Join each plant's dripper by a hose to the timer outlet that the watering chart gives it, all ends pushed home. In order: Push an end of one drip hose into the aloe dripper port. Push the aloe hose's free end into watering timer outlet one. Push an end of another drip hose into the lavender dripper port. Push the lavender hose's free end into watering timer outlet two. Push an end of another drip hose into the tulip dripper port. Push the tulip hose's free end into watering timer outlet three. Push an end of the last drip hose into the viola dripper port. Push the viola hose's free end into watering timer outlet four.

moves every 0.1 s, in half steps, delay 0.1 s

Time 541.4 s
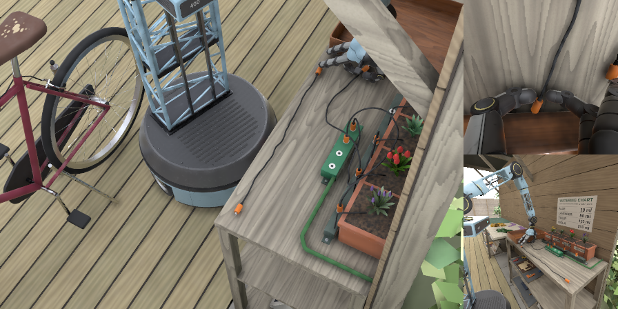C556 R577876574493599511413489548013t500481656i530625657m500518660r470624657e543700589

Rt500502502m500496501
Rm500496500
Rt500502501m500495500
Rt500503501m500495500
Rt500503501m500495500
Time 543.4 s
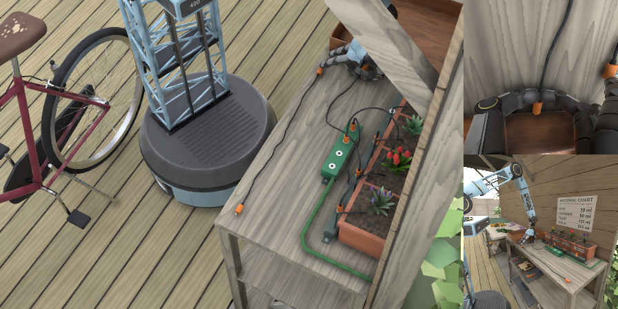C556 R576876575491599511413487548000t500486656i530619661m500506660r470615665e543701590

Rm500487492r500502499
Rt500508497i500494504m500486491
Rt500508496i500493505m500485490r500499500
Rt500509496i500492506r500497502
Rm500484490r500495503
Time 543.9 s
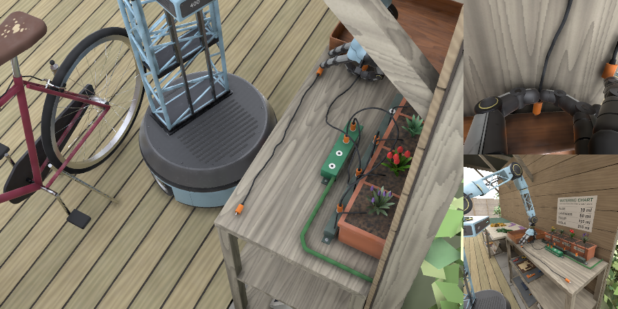C556 R576876575491599511414486548000t500486656i530618662m500506660r470615665e543701590

R498498499m500483489r500493504
R498482499t500510495m500482488r500494504e491482511
R500454496i500492506m500481487r500495503e484464533
R502422490t500511494i500494504r500496502e477446555
R507396479497496497500i500495503m500480486r500495503e471438577
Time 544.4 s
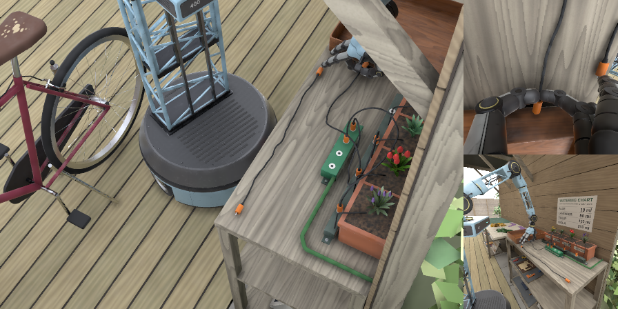C556 R576867573492599511413488548000t500487657i530610669m500506660r470606670e541694597

R509386469494492498500t500510495i500494503m500482488r500493504e463436573
R510382461491486496500t500512493i500493504m500479485r500493504e454434554
R507384451487480495500i500493504m500478484r500494503
R504390443483476493500t500513493i500493503m500477484
R504396439479470493500t500513492i500496502m500477483r500499500
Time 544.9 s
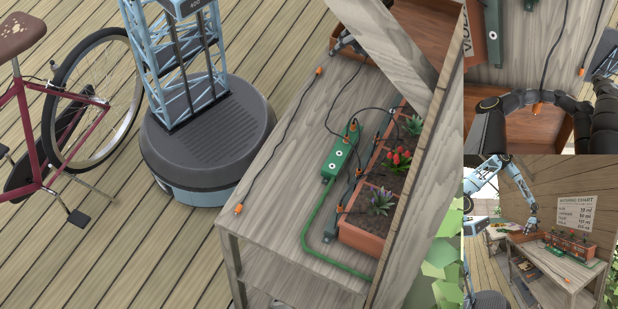C556 R578837562497600501407496536000t500487657i530600674m500506660r470598675e528677609

R503402436476466490500t500514492m500476483r500501500
R500410433475462487500i500501500m500475482
R495418429471458486500t500515491m500475481
R492426425467456484500m500474481
R490438431468458483500t500516490i500499500m500473480r500499500e427456478
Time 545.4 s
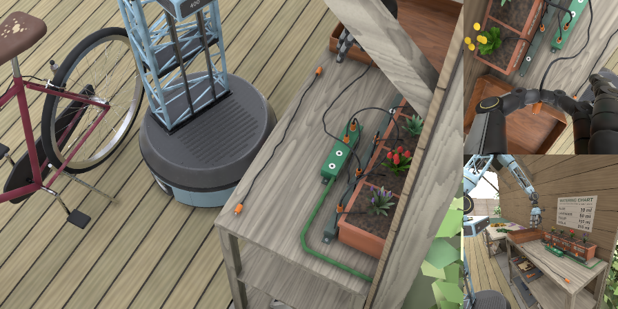C556 R578814544512597479401512501000t500488657i530599674m500506661r470599675e511663612

R488454441473462482500i500498501m500473479r500498500e433464468
R487468447476468484500t500517489i500498501m500472478r500498501
R488476456480472485500i500498501
R489482465484476487500i500498501r500498501
R487488469486480488500i500498501m500471478
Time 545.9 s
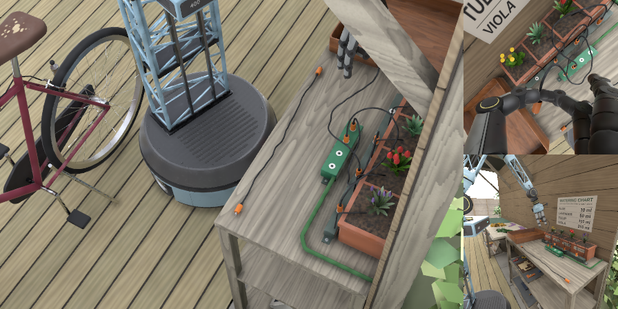C556 R575805531533589467408523469000t500487658i530597676m500506661r470597676e496656602

R490492472487482490500t500517489i500499500m500474480r500499500
R490492476489484491500t500515491i500501499m500477484r500502499
R489492474489484489500t500513492i500504498m500480486r500505498
R485494472488484488500t500511493i500507497m500483489r500507497e463496452
R487496473488482488500t500509495i500508496m500486492r500508496e470498457
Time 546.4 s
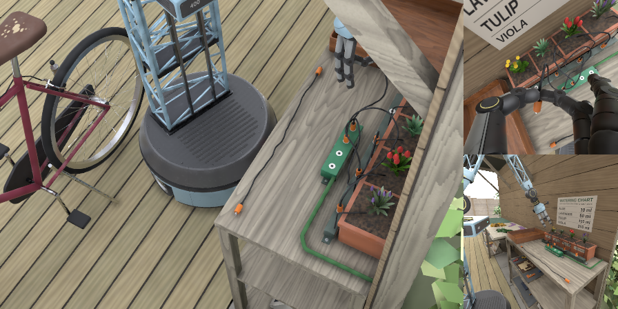C556 R573803523546581463416526452000t500486659i530599674m500506661r470600674e487654592

R486498471486478488500t500506496i500509495m500490494r500509495e474502457
R479502461481474483500t500505497i500510494m500492496r500510494e479508450
R472508454477468477500i500510494r500509494e490516442
R466516451474466474500i500508495r500507495e501526429
R462522450472464473500i500505496r500505496e510538413
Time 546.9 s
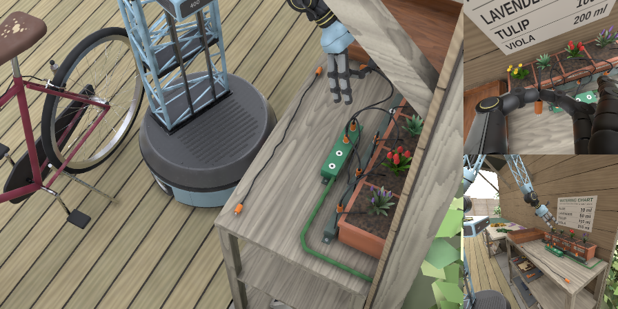C556 R568804513567565464436527428000t500485660i530613666m500506662r470612666e483657578

R460530449470466473500i500503497r500504497
R459538453472468473500
R460544455472470473500i500502499r500502499
R460550460474472474500
R461556464476476475500i500501500
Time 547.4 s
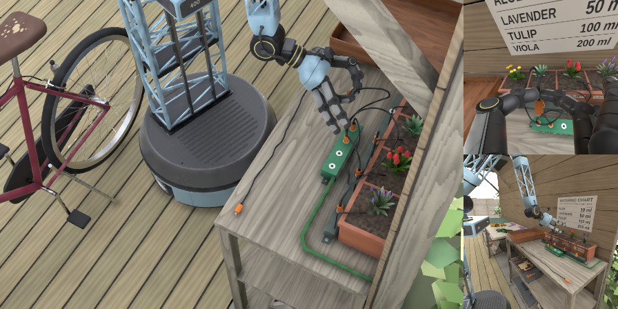C556 R559813502588540473464517408000t500485660i530617663m500506662r470617663e487674551

R463558469475480477500
R466564473476482479500i500501499
R468568474478484480500i500502498
R471578477480486481500e477620399
R473586480479488483500i500500499e444624395
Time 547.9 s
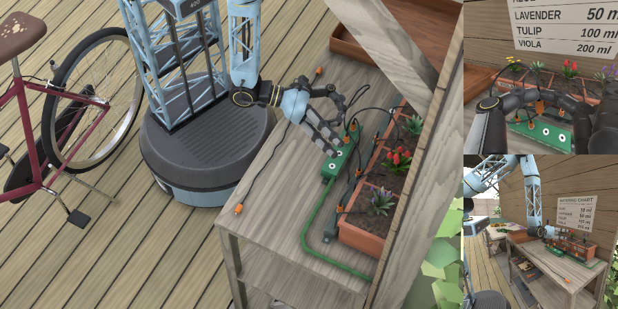C556 R551828496597518483482502402000t500485660i530619662m500506662r470617663e485701524

R482592482482490486500i500498501e441624406
R493598484489494491500
R508590490493496495500
R515564495
R510532496
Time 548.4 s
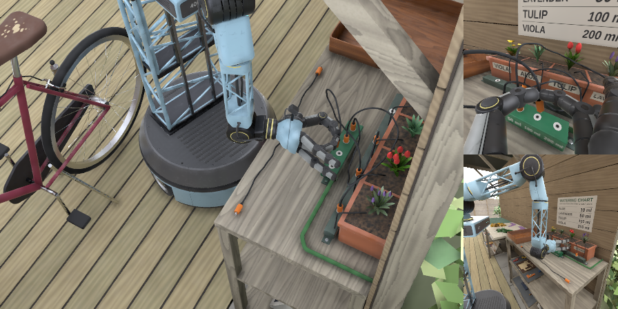C556 R550850493599509487487494401000t500485660i530617663m500506662r470617663e479728508

R504512500
Ri500499501r500499500
Rt500506496i500497503m500491495r500497502
Rt500507496i500495504r500495503
R502502501t500507495i500493505m500490494r500494504
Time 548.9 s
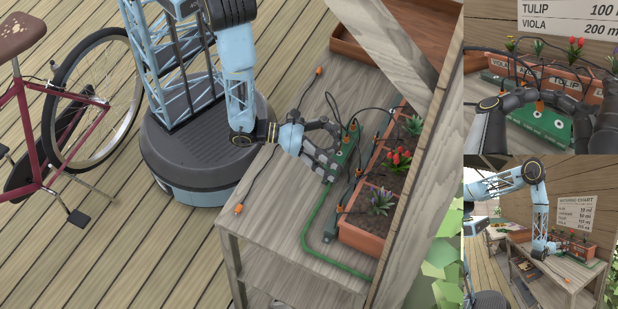C556 R550852493599509487487494401000t500485660i530615665m500506662r470614665e479729508

R503506503t500508495m500489493r500494504
R504512506502502501500i500495503r500494504
R506514507501502503500t500509495i500494503m500488493r500495503
R507512505t500509494i500494504m500487492r500495503
R507510503t500510494i500494503r500495503
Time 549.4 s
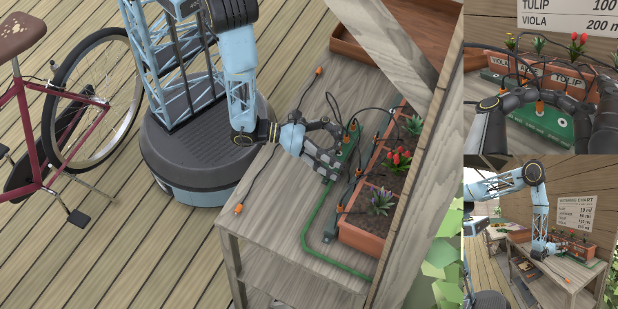C556 R552854494598510486486494401000t500485660i530606670m500506661r470606670e481731508

R506510500i500495503m500486491r500495503
R505510498t500510493i500495503m500485490r500495503
R503508499t500511493i500496502m500484490r500495503
Ri500495502r500495502
Ri500497501m500483489
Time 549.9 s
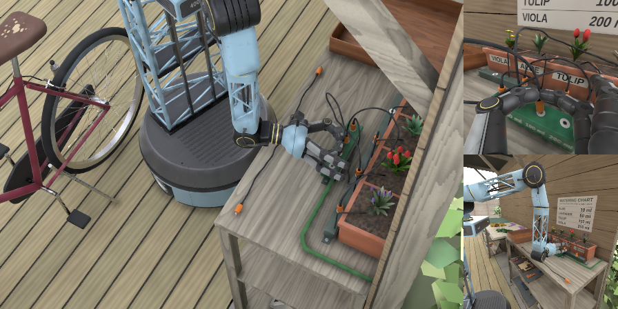C556 R553856494598510486486494401000t500486660i530598675m500506661r470599675e481733507

Rt500512492i500501500m500482488r500499500
Rt500513492i500503499r500503499
R496504498i500504498m500481487r500505498
R492506492t500514491i500504498m500480487r500505498
R488508488i500504498m500480486r500504498
R489514489m500479485
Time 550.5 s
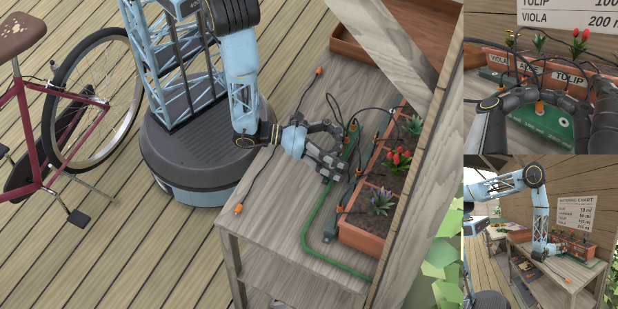C556 R552856493598510486486494401000t500486660i530602673m500506661r470602673e481733507

R494520493t500515490
R497522497m500478484
R498524499i500499500m500477484r500499500
Rt500516489m500476483
Rm500476482r500498501
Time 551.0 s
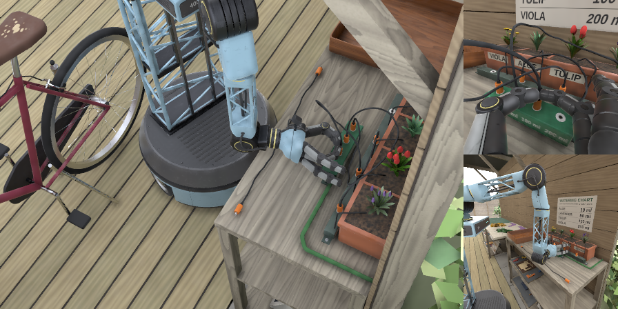C556 R551858492599510486486494401000t500486659i530602672m500506661r470602672e480736506

Rt500517489i500499501m500475482
hold
R497512501t500518488i500498501m500474481r500498501
R500506500i500497501m500473480r500498501
R500500500t500517488i500499500m500475481r500499500
R500498500t500509493i500509495m500487489r500509495
R496498500t500497497i500520488m500505497r500519488
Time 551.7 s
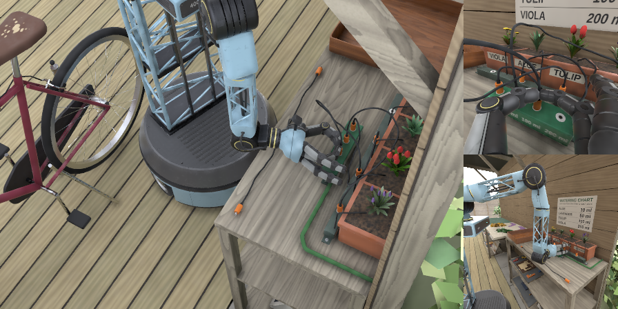C556 R551858492598511486486494401000t500486660i530600674m500506661r470600673e480735507

R488492502t500492499i500517489m500514499r500519487
R480488502t500491499i500515488m500515500r500515489
R475488503t500492500i500509492r500509493
R463486511t500496500m500505501r500505496
R438472524t500499500m500501500e474474500
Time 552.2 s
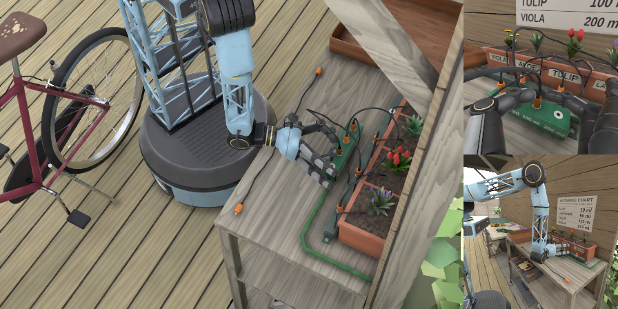C556 R547856492598511486486494401020t500477658i530623658m500521660r470624658e477732506

R417460544501502503500e470458505
R415454564507504509500e470434516
R429458572514508519500e483416530
R452466563523512529500
R472476553528516537500
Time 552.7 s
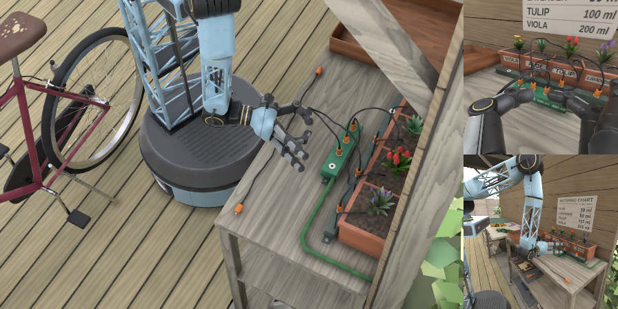C556 R528846506596521481481499402021t500477658i530625657m500521660r470625657e472713512

R484482545529520540500
R487484542528522542500
R490484539528522542500
R492486540527524544500
R492486540527528544500
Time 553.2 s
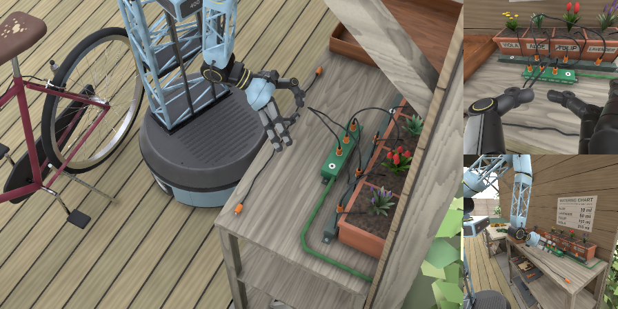C556 R523842517578558475461514409021t500477658i530625657m500521660r470625657e480684535

R494488541527530546500e534402627
R497490540525530545500e531416625
R499490539525532545500e525430617
R498490540523536544500e522444609
R501490546522538546500e529458598
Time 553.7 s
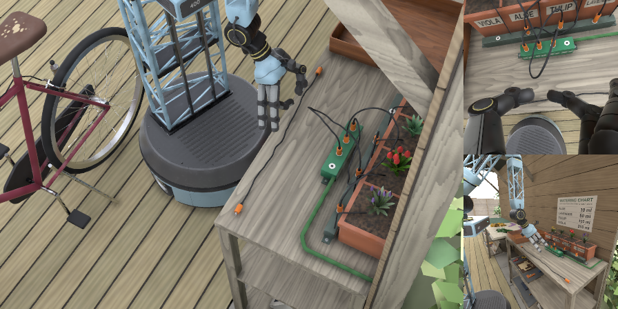C556 R520841527543587475433513427021t500477658i530625657m500521660r470625657e486665564

R502494546521538543500e536474586
R504494543520536536500
R506496539517534533500
R505498541516536530500
R508502549516540530500
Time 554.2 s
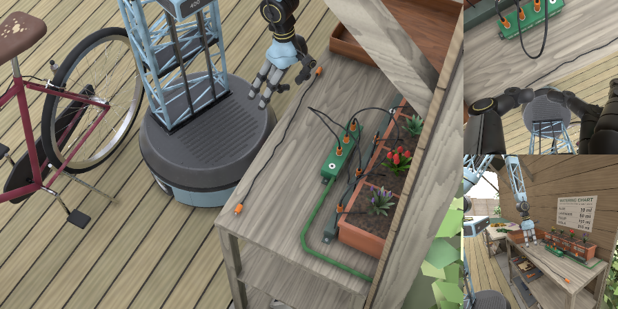C556 R519839538506598483411497454021t500477658i530625657m500521660r470625657e496662581

R508502553517544531500
R509504562520552530500
R511508572522562524500
R515516580524566514500
R520520582524566504500
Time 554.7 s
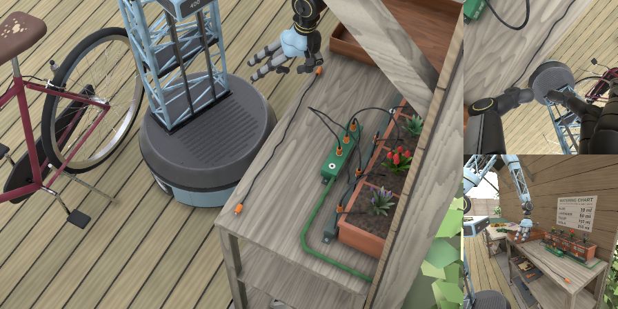C556 R521841555480598504402480498021t500477658i530625657m500521660r470625657e508667586

R523524576524558495500
R527528570523550486500e477514425
R538540565523540481500
R550554562520532478500
R566568545513520484500
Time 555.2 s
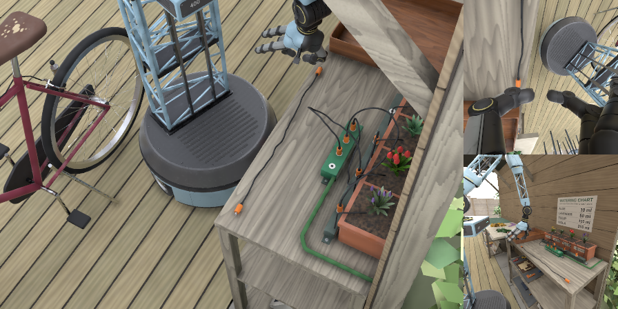C556 R528849574495596529409483538021t500477658i530625657m500521660r470625657e506673570

R573574522508510490500
R564564503
R544544494
R522520494
R510508498
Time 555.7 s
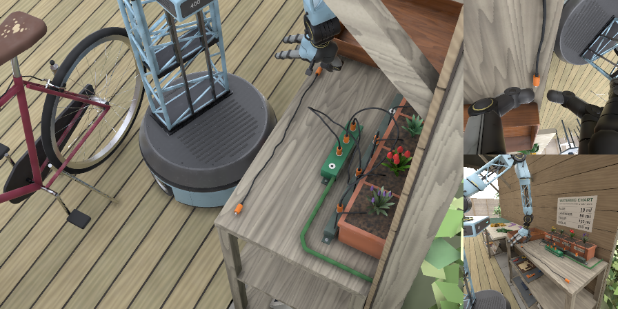C556 R543864577502594534411486543021t500477658i530625657m500521660r470625657e516686560

hold
hold
R496508494498502499500
R492518488
R487538484498504499500
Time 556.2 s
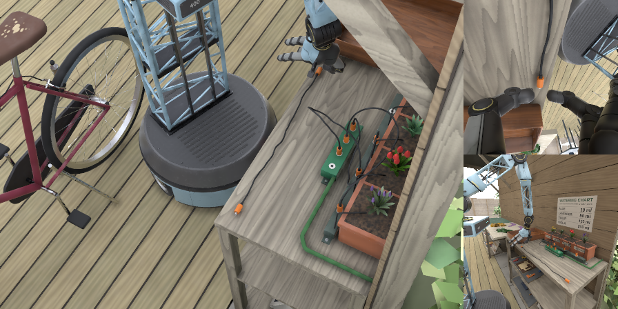C556 R543865577503594533411487544021t500477658i530625657m500521660r470625657e515688558

R486550486
R489546491501504498500
R494532498t500502500m500498500
R496516498t500506500m500495500
Rt500504501m500495500
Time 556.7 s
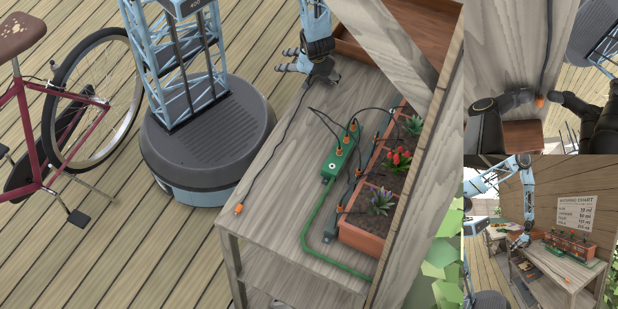C556 R541875574505594533412488546019t500478657i530625657m500520660r470625657e516696549

Rm500495500
Rt500502502m500495500
Rm500495500
Rt500502501m500495500
R498506504t500503501m500495500
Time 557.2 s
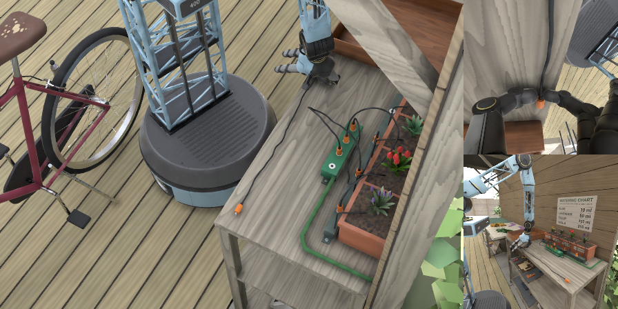C556 R541875574505594533412489546006t500483657i530625657m500512660r470625657e515696549

Rt500503501m500495500
Rm500495500
Rt500498502m500495500
Rt500501500i500499501m500494497r500499501
Rt500509496i500495504m500483489r500495504
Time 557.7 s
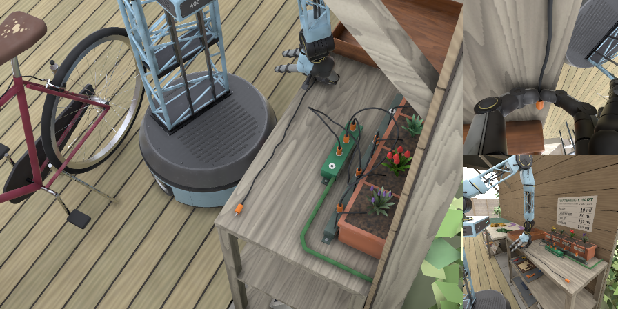C556 R540875574505594533412488546000t500485657i530625657m500508661r470625657e515696549

Rt500516491i500493506m500475481r500493506
Rt500517490i500492506m500473479r500493506
Rt500517490i500492506r500492506
Ri500492506m500473479r500492506
Rt500517490i500492505r500492506
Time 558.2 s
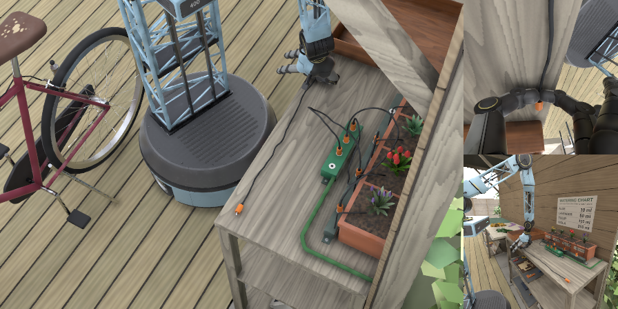C556 R541875574505594533412488546000t500486656i530615664m500506660r470615665e515696549

R499502502i500492505r500492505
R499486502i500492505r500492505
R504466502i500492505
R517432501496498498500t500516490i500492504m500474480r500493504e486438555
R530408501491492496500t500513493i500491504m500478485r500493504e482416581
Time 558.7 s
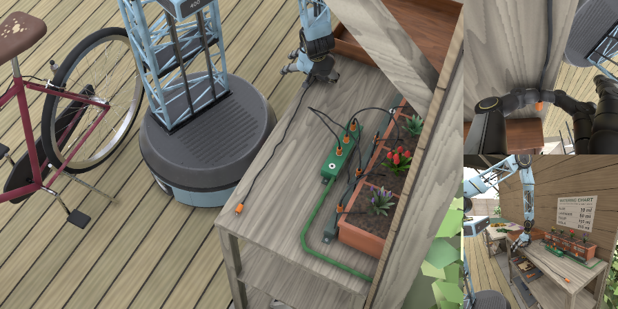C556 R541871574505594533412488546000t500487657i530603672m500506660r470604672e514689554

R548404500476482490500t500510495i500491504m500483489r500493504e482408605
R558418500462474482500t500511494m500481488r500496502e487418616
R554442501458472481500t500513492m500478485r500499500e494440608
R541462500457474482500t500515491i500499501m500476482e505460597
R536474497460478486500t500517489i500501500m500473479r500500499e516474593
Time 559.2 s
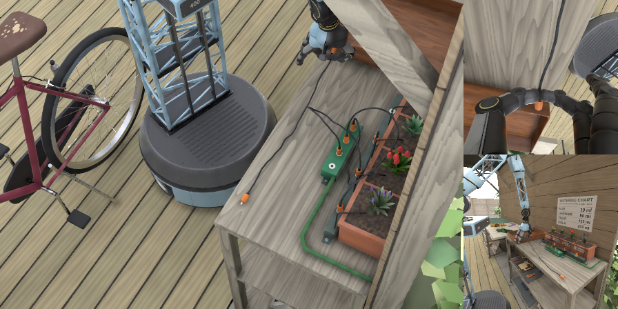C556 R553850573513599509405510529000t500486658i530593676m500506661r470597676e511671580

R534480497462480488500t500518488m500471477r500498500e523484592
R529484499463482489500t500518488r500497501e526492589
R528488496462484488500e529498586
R528490496459484490500e533506583
R528492494456482491500
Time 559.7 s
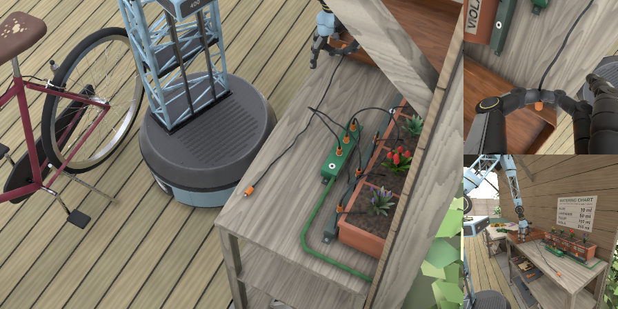C556 R562846572525595479404527506000t500487658i530594676m500506661r470595676e517669601

R529492493454480492500
R532494491447478491500e556536575
R535496489440478493500e567552573
R537500485436476493500e577572580
R535502482435474495500e583588588
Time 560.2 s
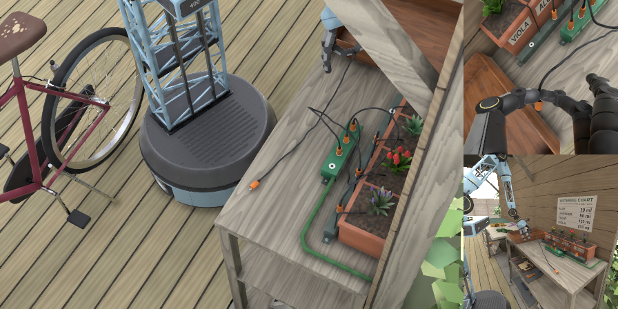C556 R571843568538576447408529474000t500487658i530594676m500506661r470594676e531679619

R536502480435474495500e585602578
R539506475434474497500e586612538
R539510468434474499500e585622494
R542516457435472501500t500517489m500473480r500501500e580626457
R544520445441474502500t500515491i500502499m500476483r500502499e569624442
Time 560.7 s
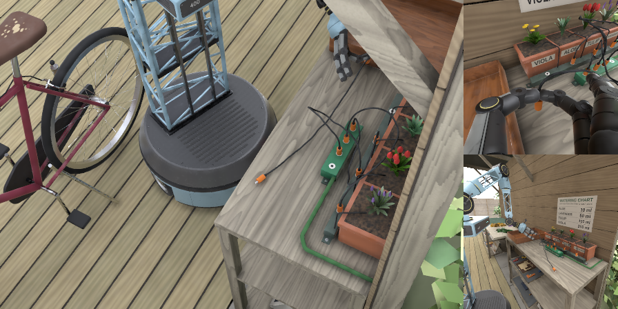C556 R581844561555539426419506442000t500487658i530594676m500506661r470594676e551705624

R552530422458480502500t500513492i500504498m500479486r500504498e551606439
R554534401474488500500t500511493i500507497m500482488r500506497e536586444
R546536394t500510494i500508496m500484489r500508496e524566443
R533532403t500511494i500508496m500483489r500507496e514548445
R521524429t500511493m500482488r500506497
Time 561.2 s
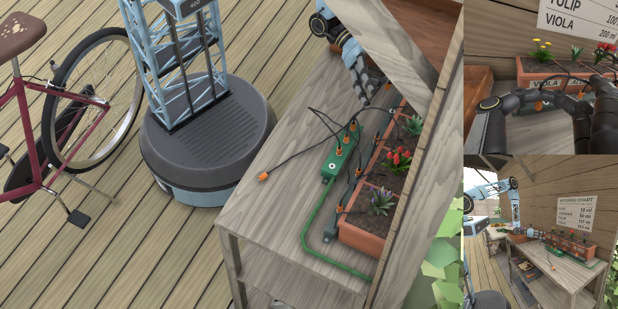C556 R595851539564519426426488433000t500487659i530602673m500506661r470602673e559724609

R511514457t500512493
R504508480m500481487
Rt500513492m500480486r500499500
Ri500497501r500496502
Rt500510494i500494503m500484490r500494503
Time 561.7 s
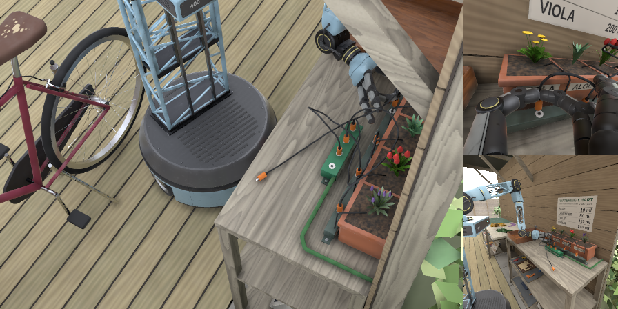C556 R597853532564519426427488433000t500487659i530605671m500506661r470605671e559727606

R498500499i500493504r500492504
R496504500498500499500i500493504r500493504
R493508501496500500500r500495503
R495512502494498500500i500496502
R496512500492498499500r500498501
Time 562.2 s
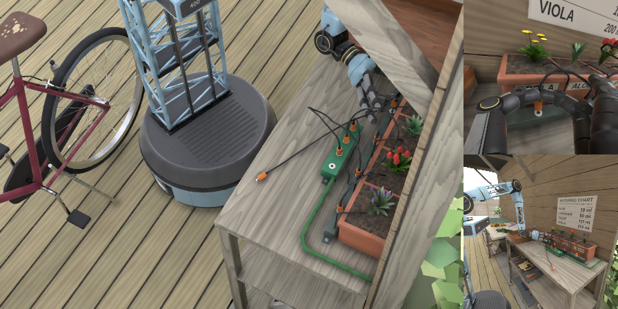C556 R596854532564518426427487433000t500487659i530597675m500506662r470597676e560729606

R499512497
R502512494
R502510494r500499500
R500510496i500499500
hold
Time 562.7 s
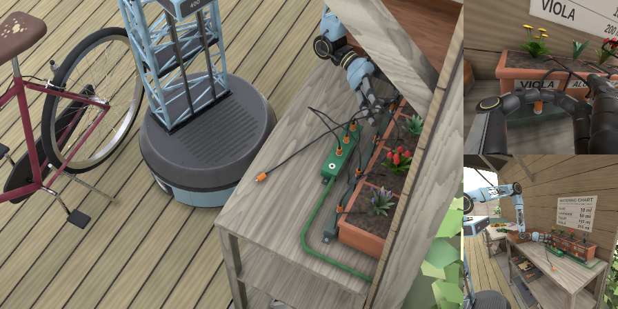C556 R596857531565515426427485433000t500487659i530596676m500506662r470595676e562734606

Rt500511493m500482488
Rt500513492m500480486
Rt500515490m500477483
Rt500516489m500475481
R496502500t500518488m500472479
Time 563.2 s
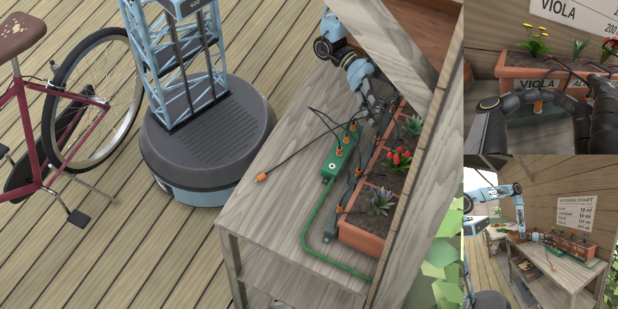C556 R596857531565515426427485433000t500487659i530595676m500506662r470594676e562734605

R492504499t500519487m500470476
R490508498
R490514498t500520486
R494518500t500518488m500473479r500501500
R496522500t500515490i500502499m500476483r500503499
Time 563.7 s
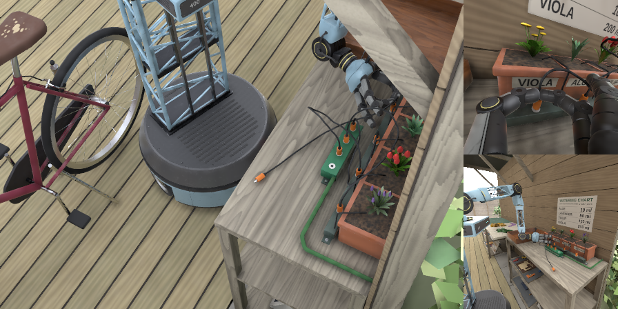C556 R595858530565515426427485433000t500487659i530595676m500506661r470594676e562736605

R497522501t500513492i500505498m500479486r500505498
Rt500511493i500507497m500483488r500507497
Rt500509495i500508496m500486491r500508495
Rt500507496i500509495m500490494r500509495
Rt500505497i500510494m500492495r500510494
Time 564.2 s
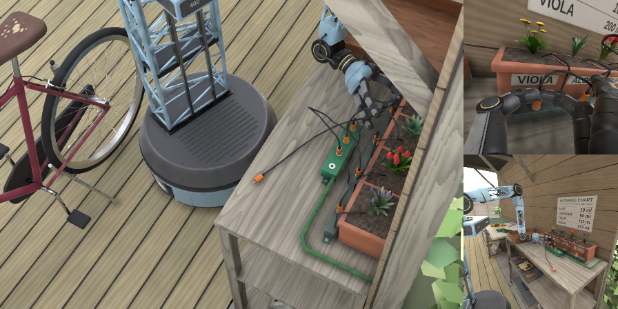C556 R595860530565515426427485433000t500486659i530603672m500506662r470603672e562737604

Ri500510494r500509494
Rt500506496i500507495r500507495
Ri500504497m500490494
hold
Rt500507495m500488493
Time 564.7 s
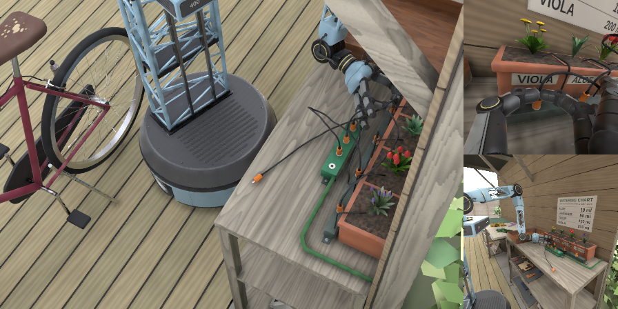C556 R595860530565515426427485433000t500486660i530614665m500507662r470614665e562737604

Rt500508495i500499500r500499500
R497508501i500499501m500487492r500499501
R500502500
R500498500
R500496500t500503496i500503498m500495494r500503498
